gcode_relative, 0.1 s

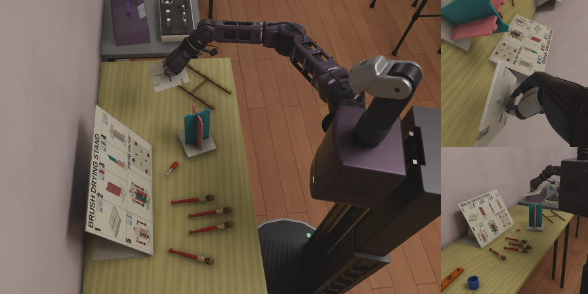R 611 -370 244, 63 -26 -74, 21 96 -16, 6, tips 13 27 104, 13 53 105, 5 38 52, -9 35 47, -18 35 43. Base. Camera 334 536 1240, 4 -53 -84, -99 -16 5

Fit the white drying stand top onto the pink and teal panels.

G91 G1 X0.0 Y0.0 Z0.0 A0.0 B0.0 C0.0 S0.0
M100 (base) -17.2 22.4 0.0
